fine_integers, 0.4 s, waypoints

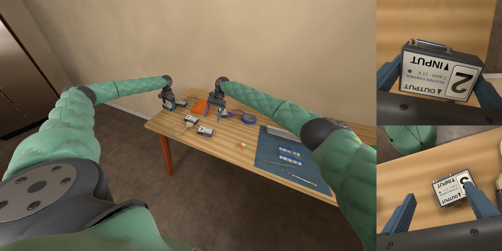R 757 273 137, -51 -1 -86, -2 100 0, 75. L 795 660 68, 0 0 -100, 18 98 0, 100. Camera 136 55 610, 65 41 -64, 54 -84 0
75696,27334,13698,292,-26109,92,7487,79542,65983,6791,2913,31243,-15,9962

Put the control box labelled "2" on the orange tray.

75800,27367,13642,296,-26103,96,7488,89930,57949,8050,9028,30080,16,8965
